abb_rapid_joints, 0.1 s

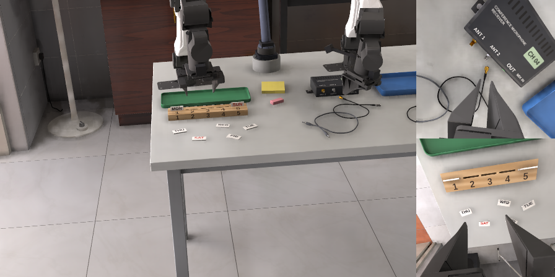R joints 0 25 74 81 88 1, 398 -296 898, -1 3 -100, 2 100 3, 75. L joints 15 22 100 65 84 43, 336 178 817, -14 -7 -99, -48 88 1, 19. Camera 2025 -494 1624, -87 12 -48, 16 99 -5
T_ROB_R: MoveAbsJ [-0.2,25.5,74.1,81.2,88.4,1.1], vmax, fine, tool0;
T_ROB_R: g_MoveTo 75.0;
T_ROB_L: MoveAbsJ [14.8,22.0,99.8,65.0,84.0,43.0], vmax, fine, tool0;
T_ROB_L: g_MoveTo 19.0;

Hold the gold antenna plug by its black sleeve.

T_ROB_L: MoveAbsJ [14.8,22.4,101.0,63.2,84.0,43.3], vmax, fine, tool0;
T_ROB_L: g_MoveTo 19.3;
